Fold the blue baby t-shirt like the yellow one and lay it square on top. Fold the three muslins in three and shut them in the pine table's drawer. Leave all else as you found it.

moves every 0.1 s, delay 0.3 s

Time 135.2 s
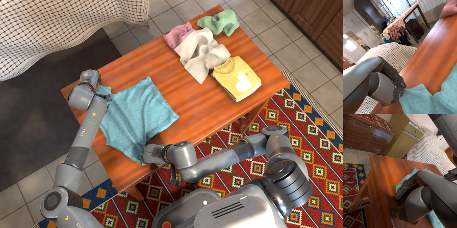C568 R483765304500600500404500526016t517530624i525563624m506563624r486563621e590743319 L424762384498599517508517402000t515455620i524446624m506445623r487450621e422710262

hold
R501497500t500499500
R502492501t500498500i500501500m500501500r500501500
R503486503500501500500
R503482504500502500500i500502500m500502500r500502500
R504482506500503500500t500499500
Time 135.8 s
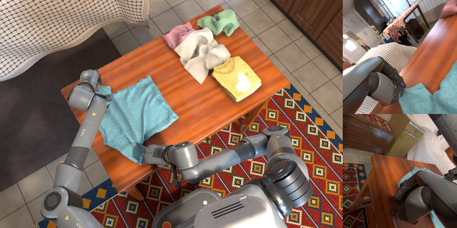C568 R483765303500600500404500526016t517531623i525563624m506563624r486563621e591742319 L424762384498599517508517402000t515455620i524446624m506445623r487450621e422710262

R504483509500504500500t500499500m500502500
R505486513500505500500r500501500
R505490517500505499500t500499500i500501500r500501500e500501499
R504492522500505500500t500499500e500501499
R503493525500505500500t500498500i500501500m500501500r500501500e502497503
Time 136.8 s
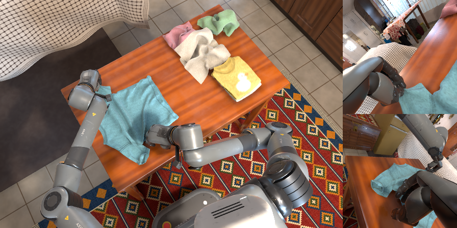C568 R487750319500600500408500540023t517527623i525566624m506567624r486567621e592740322 L424762384498598517508517402000t515455620i524446624m506445623r487450621e422710262

R498497537500506500500
R497497537501506500500
R496498537501506500500i500501500
R494499535500505500500
R494499533500505500500
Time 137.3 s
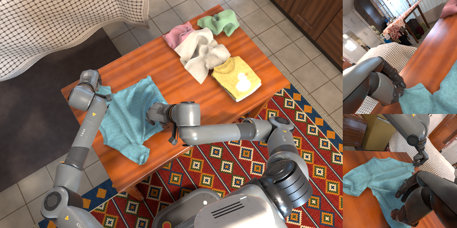C568 R487747338500600500413501549025t516526623i525567624m506568624r486568621e591737326 L424762384498599517508517402000t515455620i524446624m506445623r487450621e422710262

R493500532501506501500
R492501531501506501500
R490502531500506500500
R488503533500507500500
R488505535501507500500
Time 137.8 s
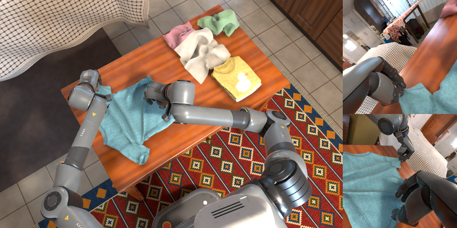C568 R484746358500600500418500558026t516526623i525568624m506568624r486568621e586733330 L424762384498599517508517402000t515455620i524446624m506445623r487450621e422710262

R487506534501507500500
R487507533501507501500
R488509531501506501500
R490510527501505500500
R491511522501504500500
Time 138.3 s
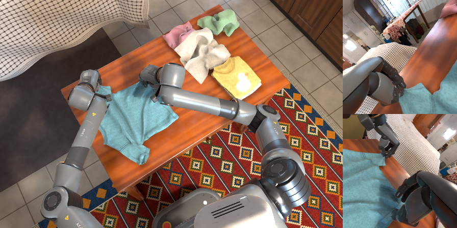C568 R477748376501600499426501568026t516526623i525568624m506568624r486568621e577730334 L424762384498599517508517402000t515455620i524446624m506445623r487450621e422710262

R493513515
R495515509500501501500
R497518506
R498520503
R499517501501500500500
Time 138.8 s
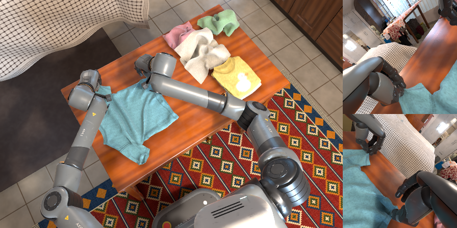C568 R472753390501600500432501573026t516526623i525568624m506568624r486568621e568728336 L424762384498599517508517402000t515455620i524446624m506445623r487450621e422710262

R500512500
R501507500
hold
R500501500
hold
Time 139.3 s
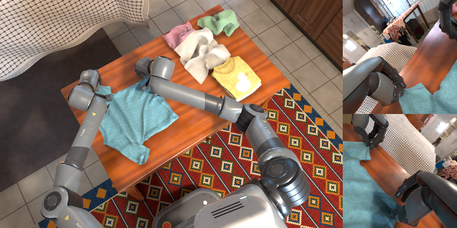C568 R471761392500600500433500574026t516526623i525568624m506568624r486568621e567730334 L424762384498599517508517402000t515455620i524446624m506445623r487450621e422710262

hold
R500503500
R501504500
R501505499500501500500
R501504499
R500503499
hold
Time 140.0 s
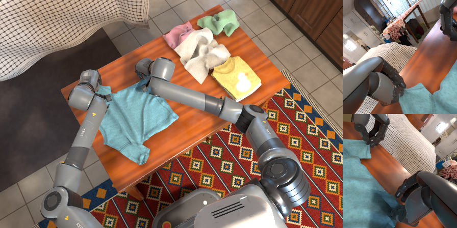C568 R471763392500600500433500574026t516526623i525568624m506568624r486568621e568730334 L424762384498599517508517402000t515455620i524446624m506445623r487450621e422710262

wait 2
R500502500
R500503500
R500505500
R500505500
R500504500
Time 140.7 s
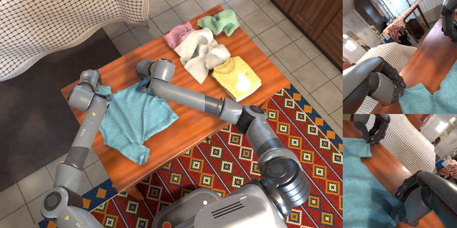C568 R471764391500600500433500574026t516526623i525568624m506568624r486568621e568731333 L424762384498599517508517402000t515455620i524446624m506445623r487450621e422710262

R500504500
R500505500
R500506500
hold
Rt501499500
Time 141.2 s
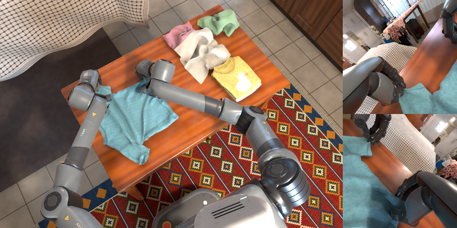C568 R471765392500600500433500574026t516526623i525568624m506568624r486568621e568731333 L424762384498598517508517402000t515455620i524446624m506445623r487450621e422710262

Rt501501500m500501500r500497500
R501505500t502512498i500494499m500498500r500495500
Rt503524493i499488497m500494498
R500505500t504531488i499483495m500491497
Rt503524489i499486495m500491497r500497500 L500501501
R500503500t502514494i499490497m500494499r500497500
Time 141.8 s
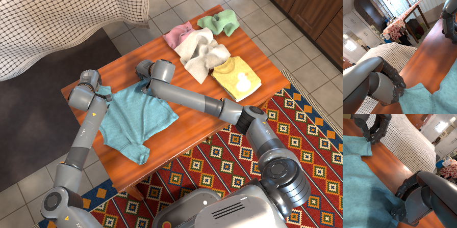C568 R471765391500600500433500574019t517531622i525565624m506567624r486564621e567731333 L424762384498598517508517402000t515455620i524446624m506445623r487450621e422710262

Rt501511496i499491498m500496500r500497500
R500504500t501507498i499493498m500497500r500497500
R500505500t500503500i500495499m500498500r500497500
Rt500500501i500497500m500499500r500497500 Li499517492
R500506500t500497501i500499500
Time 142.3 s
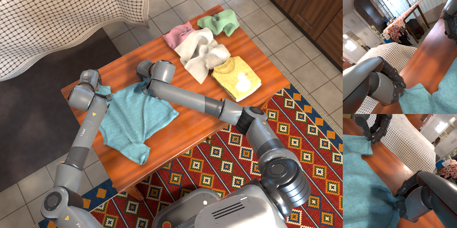C568 R471766391500600500433500574000t518544619i525559623m506560623r486560621e568731333 L424761384498598517508517402000t515455620i524446624m506445623r487450621e422710262

Rt500496502r500498500
Ri500500501m500500501r500499500
Rt499494503i500502501m500501501r500502500
Rt499492503i500503501r500502500
R501506500t500502500i500498499m500498499r500499500
Rt501510496i499493497m500495498
Ri499492497
Rt502517493i499488496m500494498r500499500
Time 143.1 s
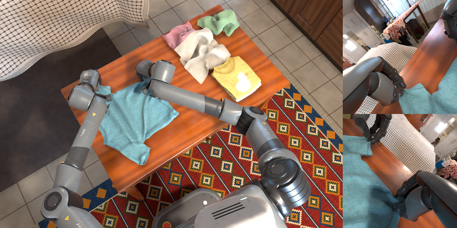C568 R471766392500600501433499574002t518541621i525559624m506560624r486558621e567731333 L424762384498598517508517402000t515455620i524446624m506445623r487450621e422710262

R500505500t503522489i499485494m500492497
Rt503523489
Rt503523488i499484493m500491496r500499500
hold
R501506500t504523488r500499500
hold
Ri499483493r500499500
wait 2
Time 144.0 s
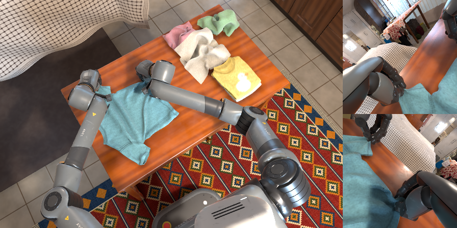C568 R471766391500600501433499574000t517544621i525558624m506559624r487554621e568731333 L424761384498598517508517402000t515455620i524446624m506445623r487450621e422710262

R501503501 L500500500500499499500
R501501502500500500500 L500497499
R502496503t504524488 L499493498500498500500
R502491504501500501500 L500490496500498500500
R502488504502500502500 L501488495500498500500
R503488503502499502500m500490496 L501486493500497500500
R503490501502499502500 L502486491500496500500
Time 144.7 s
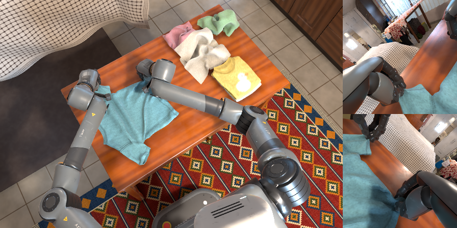C568 R472764392499600501433499574000t517544621i525559624m506559624r487554621e568731333 L424759383498599517510517402000t515455620i524446624m506445623r487449621e421710262

R502493499502500502500 L504488490500496500500
R503495498502500502500 L505488489501495500500
R504495496502499502500 L507488487501495500500
R505496494502499502500 L507489486501496500500
R505498493502500502500 L508491485501496500500
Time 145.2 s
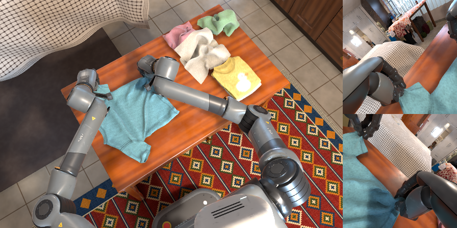C568 R473759393496600505433494574000t517544621i525559624m506559624r487554621e571731333 L425751379497598518517518403000t515454620i524446624m506445623r487450621e418709257

R505499493502500502500 L509493484501495500500
R505499493502499502500 L509495484501495500500
R505500493502499502500 L509498484501496500500m500509496e495500489
R504501493 L509500485501496500500e496500491
R504502493501499501500 L509502484501495501500e497502490
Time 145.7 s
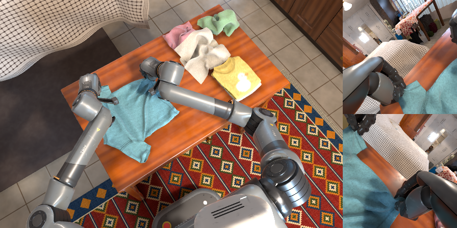C568 R475757390492599508433488573000t517544621i525559624m506559624r487554621e576733332 L429745370495598520526520405000t515454620i524446624m506444624r487450621e415710251

R504502493501499501500 L509502483501495501500
R504502493502500501500 L510503483501496500500
R504501493502500502500 L510503483502496500500
R504502493 L510503483501496501500
R504502494501499501500 L510503484501496501500
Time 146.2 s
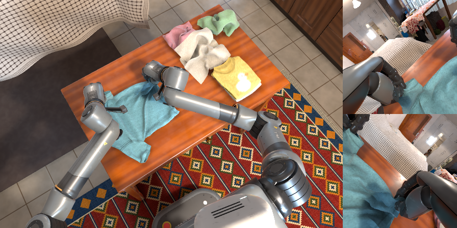C568 R478756386489599511432484571000t517544621i525559624m506559624r487554621e580735329 L434745361492597522533523409000t515454620i524446624m506444624r487450621e413711244

R504503494501499501500 L509503485501496500500
R504502493501499501500 L509504485500496500500
R504502493501500501500 L509504485500497500500
R504503494501500501500 L509506486500497500500e499501495
R503503494501499501500 L508508487500497500500
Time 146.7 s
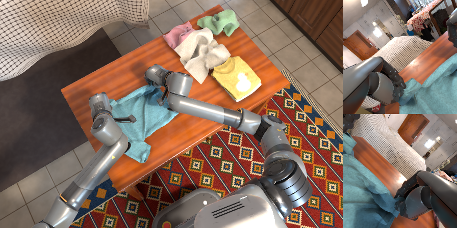C568 R480757383486598514432481570000t517544621i525559624m506559624r487554621e584737327 L439746352490597524540526412000t515454620i524447624m506444624r487450621e412715239

R503504495501499501500 L508510488499497500500
R503504495501500501500 L509513487499497500500
R503505494501500501500 L509514488
R503506494501499501500 L508515489500498500500
R502505495501499501500 L507515490500498500500
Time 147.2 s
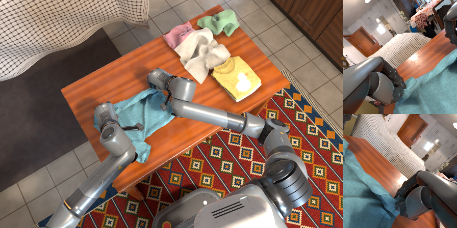C568 R481758380484597516431478569000t517544621i525559624m506559624r487554621e588739324 L443749345489597523545526415000t515454620i524447624m506444624r487450621e413718235

R502505496501500501500 L506514491
R502504497 L505512493500499500500
R501503498 L504509495
R501502499 L502507497499499500500
R501502499
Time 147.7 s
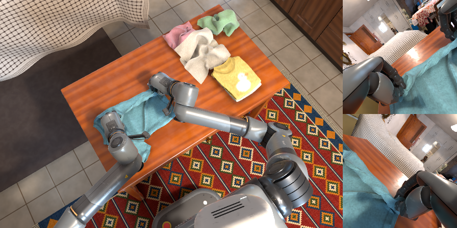C568 R483760377482597517432475569000t517544621i525559624m506559624r487554621e590741321 L447757339488597523548526416000t515454620i524447624m506444624r487450621e414722232

hold
hold
hold
L500502499499500500500
R499502500498500498500 L501504499498500499500
R499504499496500496500 L501506499496500497500
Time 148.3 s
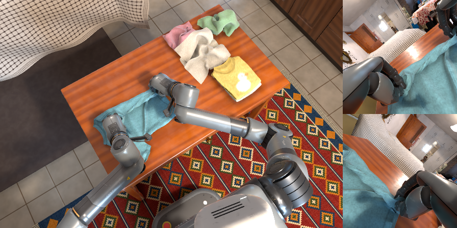C568 R483761376482597517432475569000t517544621i525559624m506559624r487554621e591741321 L448759338488597522549525416000t515454620i524447624m506444624r487450621e415723231

R500504499496499496500 L501507499493500496500e498495506
R500504499495500495500 L502507499492500496500e498494507
R500504499495500494500 L502507498493500496500
R500503498495500495500 L502505497494500496500
R500502498496500496500 L503503496495500497500t506479489
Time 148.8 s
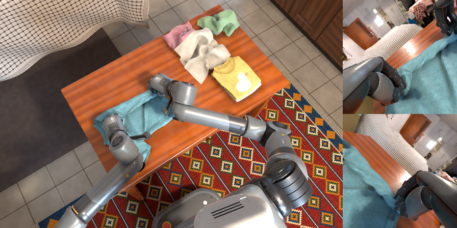C568 R483762376487598512430483569000t517544621i525559624m506559624r487554621e589740322 L449761337492599514549516415000t515454620i524447624m506444624r487450621e415723233

R500500499497500496500t503516493i499486495m500493497r500501500 L504501496496500498500t505486493i499511495m500507497r500498500
R501500499497500497500t501501500i500496499m500498499r500505500 L503501497497500498500t503500500i500502499m500501499r499494500
R501501499497500498500t500489502i500502500m500503500r499508500 L503501497497500498500t502513504i501492501m500495501r499493500
R501500499497500498500t500489502i500503500r499506500 L503501496497500499500i501494501m500497501r499493500
R500500499498500498500t500485502i501507501m500506500r499506500 L502501497498500499500t503518503i501490500m500493500r499492500
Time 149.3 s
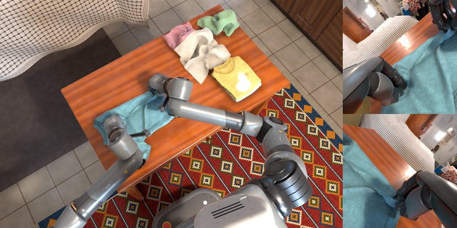C568 R484762375496600504429494570000t517544621i525559624m506559624r487554621e586738326 L450763335497600504550505414000t515454620i524447624m506444624r487449621e415722234

R500500499t500493501i500504501m500503500r500503500 L502501498t501506501i500497500m500498500r500496500
R501496499t500495500i500504500m500504500r500504500 L501496499500501500500t500505500i500496500m500495500r499494500
R502490499t500498500r500503500e501494506 L501490499500502500500m500498500r500497500
R503484500i500502500r500503500 L502482499500503500500i500497500m500497500r500496500
R503481501t500498500i500502500m500502500r500502500 L502477499500505500500t500502500m500498500
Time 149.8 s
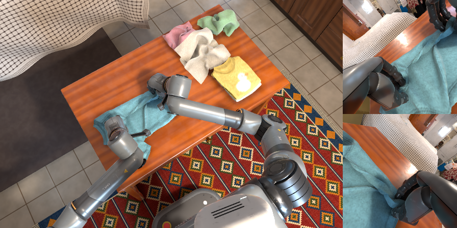C568 R484762374499600500429499570018t517529623i525564625m506564624r486563621e585737327 L451762334500600501550501413016t517470624i525437624m506438624r486438621e415722235

R503481501 L501477500500506500500
R504484501r500501500 L500480500500506500500e494486501
R506487500 L501485502500507500500
R507490498 L501488504500508500500
R509493495 L502490507500510500500
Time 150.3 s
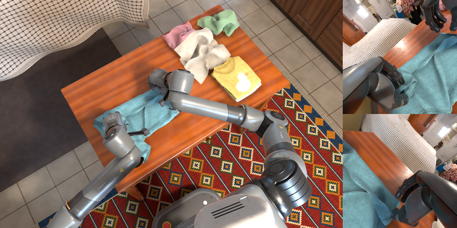C568 R486753374499600501429499570024t517527623i525567624m506567624r486567621e585734329 L452752333500600501542501409022t517472624i525434624m506434625r486434621e413718235

R511493493i500501500m500501500 L501491510500511500500
R514494491 L500492514500513500500
R516494489 L500493516500514500500
R517495486 L501493519500515500500
R519496484499500499500t500499500r500501500 L502494521500517500500
